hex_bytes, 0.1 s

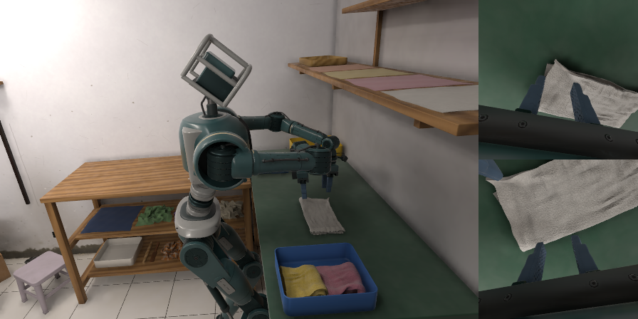R 243 640 1182, 7 99 -9, -16 -8 -98, 40. L 355 645 1239, -8 99 -9, 14 -8 -99, 40. Base. Camera 723, -3 36 93, 100 7 0

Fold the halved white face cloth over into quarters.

7CC7798187FC812781A287EF7F68317F17F3883A24800800800
